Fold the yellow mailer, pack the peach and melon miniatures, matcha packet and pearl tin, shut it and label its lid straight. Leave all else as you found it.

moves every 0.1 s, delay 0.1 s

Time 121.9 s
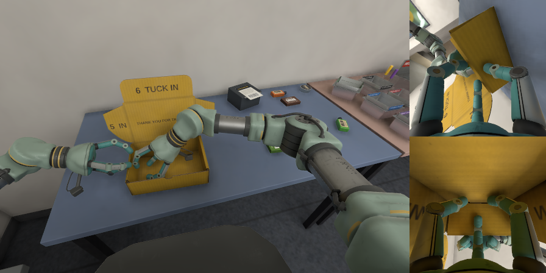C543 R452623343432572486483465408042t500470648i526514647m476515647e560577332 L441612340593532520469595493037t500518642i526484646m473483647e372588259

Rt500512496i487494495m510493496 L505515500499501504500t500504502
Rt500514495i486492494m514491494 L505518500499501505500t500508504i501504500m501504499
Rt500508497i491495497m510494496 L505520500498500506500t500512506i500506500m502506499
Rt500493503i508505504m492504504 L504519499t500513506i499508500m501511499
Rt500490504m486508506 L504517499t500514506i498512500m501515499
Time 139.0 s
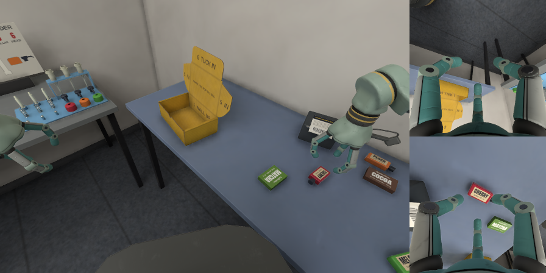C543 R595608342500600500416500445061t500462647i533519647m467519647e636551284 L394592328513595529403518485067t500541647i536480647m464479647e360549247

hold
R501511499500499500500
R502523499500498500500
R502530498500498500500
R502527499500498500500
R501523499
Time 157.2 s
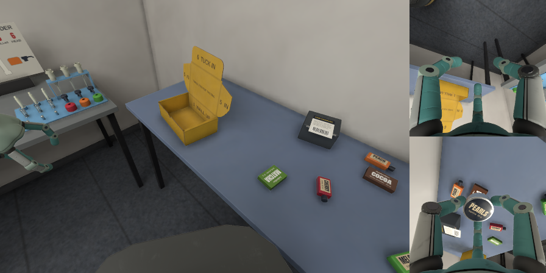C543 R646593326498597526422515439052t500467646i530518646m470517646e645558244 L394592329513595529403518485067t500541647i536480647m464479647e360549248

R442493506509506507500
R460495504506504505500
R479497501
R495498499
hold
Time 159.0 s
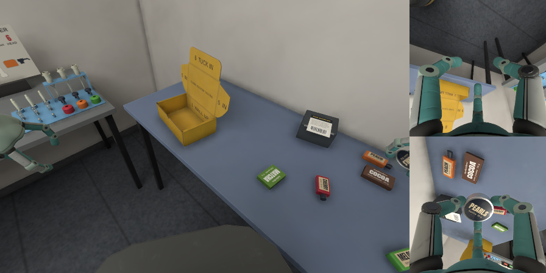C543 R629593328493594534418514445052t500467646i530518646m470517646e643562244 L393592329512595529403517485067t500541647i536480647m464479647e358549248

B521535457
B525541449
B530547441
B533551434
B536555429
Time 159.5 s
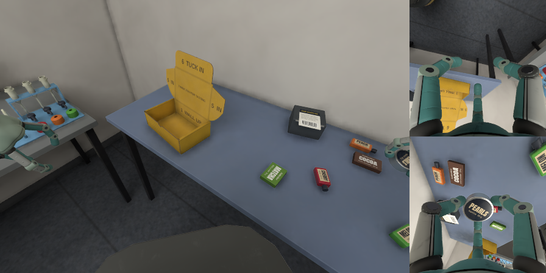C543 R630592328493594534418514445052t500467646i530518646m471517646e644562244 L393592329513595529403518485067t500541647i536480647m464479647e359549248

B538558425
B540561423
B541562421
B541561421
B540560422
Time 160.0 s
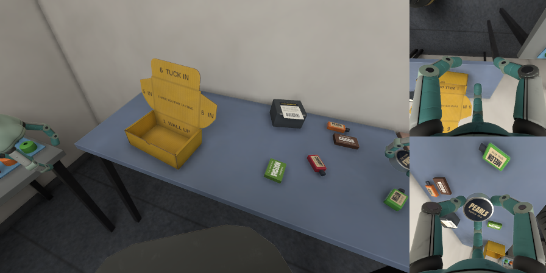C543 R630592328493594534418514445052t500467646i530518646m471517646e645562244 L394592329513595529403518485067t500541647i536480647m464479647e360549248

B538558425
B536556429
B533551435
B530546441
B526541448
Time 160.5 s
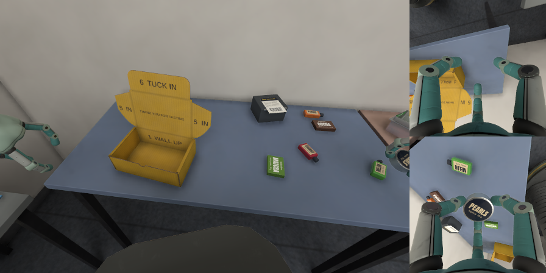C543 R630592328494594534418514445052t500467646i530518646m471517646e646562243 L394592329513595529403518485067t500541647i536480647m464479647e361549248

B521535456
B516527466
B512519476
B507511486
hold
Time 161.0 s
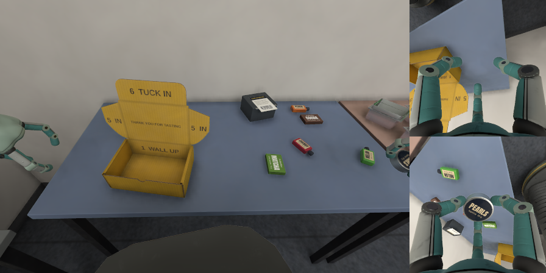C543 R631592328494594534418514445052t500467646i530518646m471517646e646562242 L394592328513595529403518485067t500541647i536480647m464479647e361549247

hold
hold
hold
hold
hold
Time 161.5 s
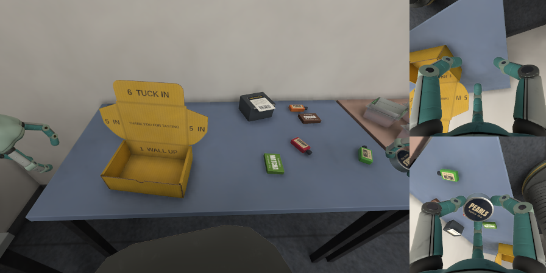C543 R630592328493594534418514445052t500467646i530518646m471517646e645562243 L394592329513595529403518485067t500541647i536480647m464479647e360549248

hold
hold
R477499501499502501500
R454499503497505502500
R435500506496507502500
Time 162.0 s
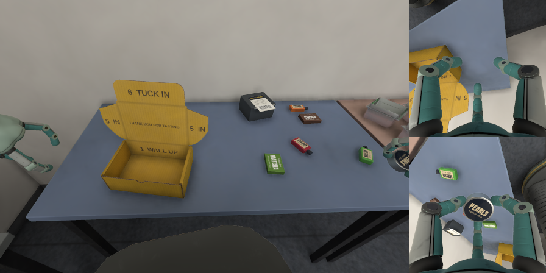C543 R623592329493594533417513446052t500467646i530518646m471517646e645561246 L394592329513595529403518485067t500541647i536480647m464479647e359549248

R432500506496507502500
R432500505496507502500
R433499505496507503500
R434499505496507503500
R434500505496507503500
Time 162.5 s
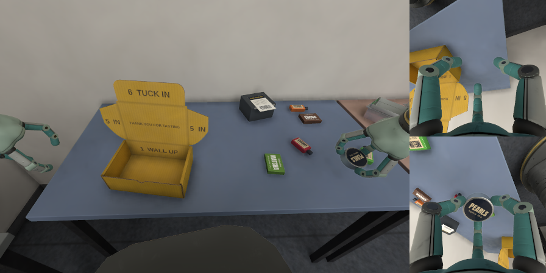C543 R594593331494596527411507455052t500467646i530518646m471517646e643554264 L394592329513595529403518485067t500541647i536480647m464479647e360549247

R433500505496507503500
R433500505496507503500e475475562
R433499506497507503500i489492497m509494498e469474563
R434499505497507502500
R434500505496507503500
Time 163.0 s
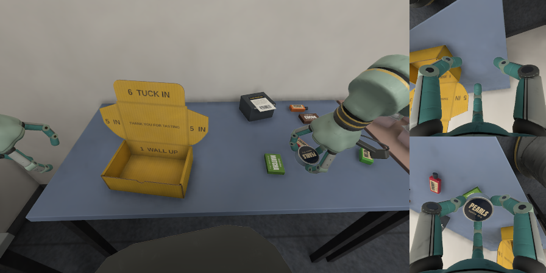C543 R564593333494597523406502465052t500467646i530518646m470517646e632543291 L394592328513595529403518485067t500541647i536480647m464479647e360549247

R434500505496507503500
R434500506496507503500
R434500506496507503500
R434500505496508503500e442493548
R434500505496508503500
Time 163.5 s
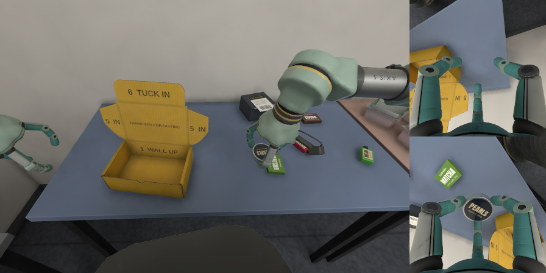C543 R534594335492598517403497476052t500467646i530518646m470517646e608538316 L394592328513595529403518485067t500541647i536480647m464479647e360549247

R434500505497507503500
R434500505497507503500
R434500505497507503500
R435500506496507503500
R435500506496507503500
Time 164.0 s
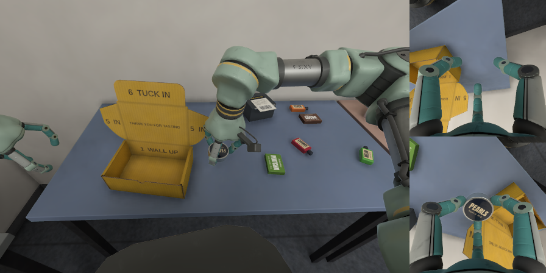C543 R504595338491599512401492487052t500467646i530518646m470517646e580538330 L394592328513595529403518485067t500541647i536480647m464479647e360549247

R435500506496507503500
R435500505497507503500
R435500505497507503500
R436500505497507503500
R435500506496507503500
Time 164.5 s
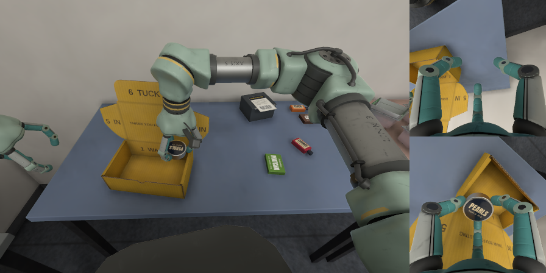C543 R475596340488599507401488499052t500467646i530518646m470517646e552541334 L394592328513595529403518485067t500541647i536480647m464479647e360549247

R435500505496507503500
R436501505497506503500
R442505504497506502500
R450511505498505500500
R465523504498504497500
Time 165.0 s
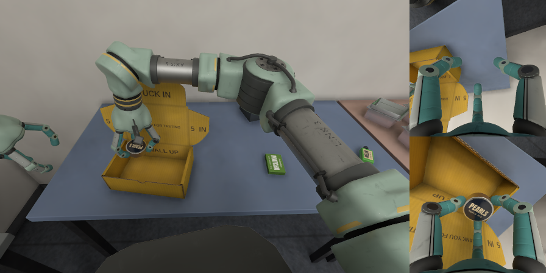C543 R447598342487599502401487509052t500467646i530518646m470517646e525544330 L394592328513595529403518485067t500541647i536480647m464479647e361549247

R478534504499503494500
R491544503499501491500
R497546502499500491500
R500541500500500493500
R501533500500500496500
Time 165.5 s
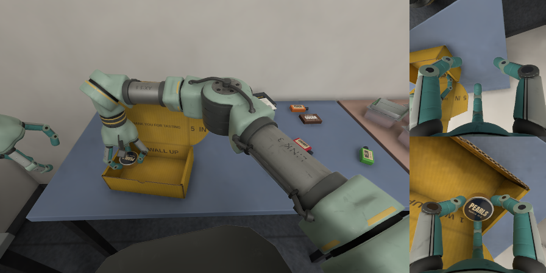C543 R441616343499600500401499512052t500467646i530518646m470517646e510552324 L394592328513595529403518485067t500541647i536480647m464479647e361549247

R501525499
R502520499
R502513499
hold
hold
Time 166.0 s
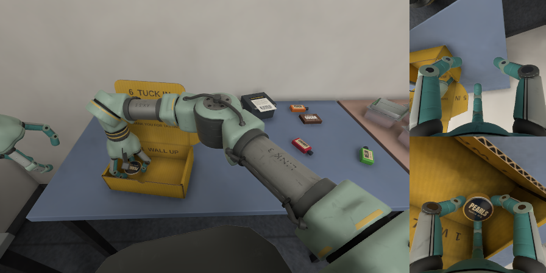C543 R441625344500600500401500512052t500467646i530518646m470517646e509558323 L394592328513595529403518485067t500541647i536480647m464479647e361549247

hold
hold
hold
R502498499
R503498499
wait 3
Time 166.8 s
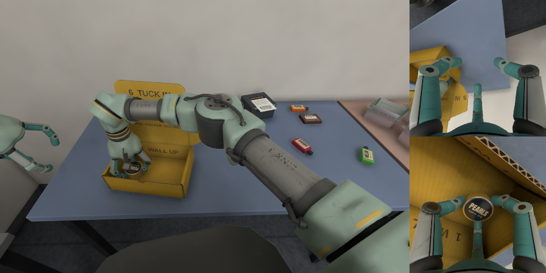C543 R442625344500600500401500512054t500466646i531518646m470518646e509558323 L394592328513595529403518485067t500541647i536480647m464479647e361549247

Rt500507498i491494497m507497498
Rt500502499i497498499m502499499
Rt500499500i501500500m499500500
Rt500498500i502501500m498501500
Rt500497500i503502500m497502500
Rt500497500
hold
Rt500498500i501500500
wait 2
R502495498
R502476498500500501500
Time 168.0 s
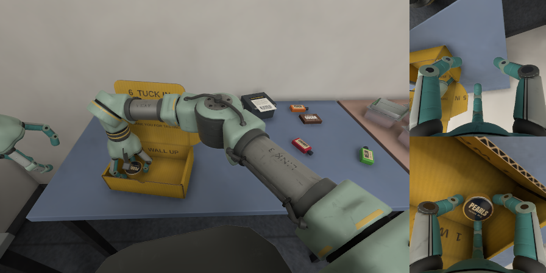C543 R442625344500600500401500512061t500461647i534520646m467519646e509558323 L394592328513595529403518485067t500541647i536480647m464479647e361549247

R502453498501500504500
R503437498501500508500
R507436495502499511500
R518446493502496511500
R530459491504492510500
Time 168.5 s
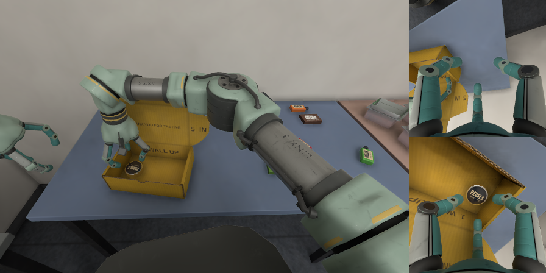C543 R443604343490600502401490511061t500461647i534520646m467519646e520545328 L394592328513595529403518485067t500541647i536480647m464479647e361549247

R546475490505487508500
R558487488506483506500
R565494487506481505500
R567497486506480504500
R567497486506480504500
